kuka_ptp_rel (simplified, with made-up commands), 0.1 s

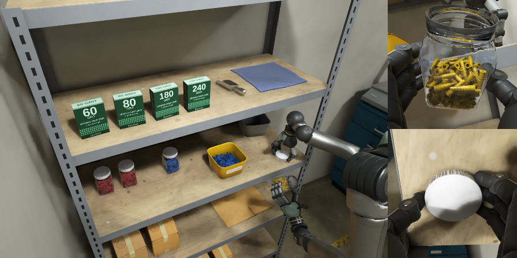R joints 34 -7 -40 78 43 -109 -13, 585 8 20, 10 0 -100, 98 19 10, 66, tips 0 -41 144, 23 34 146, 0 43 147, -23 35 147. L joints -21 0 -13 75 -1 65 65, 443 114 -20, 86 -15 50, 0 -96 -28, 62, tips 0 44 145, 23 -36 147, 0 -36 147, -23 -36 147. Torso joints 838. Camera -202 879 957, 74 -35 -58, -43 -90 0

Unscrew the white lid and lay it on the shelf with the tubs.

R: GRIP(81.8)
R: SET_thumb({thumb_x 0.0, thumb_y -5.0, thumb_z -0.2})
R: SET_index({index_x 0.0, index_y 9.4, index_z 0.0})
R: SET_middle({middle_x 0.0, middle_y 4.5, middle_z 0.0})
R: SET_ring({ring_x 0.0, ring_y 8.5, ring_z -1.0})
L: GRIP(47.4)
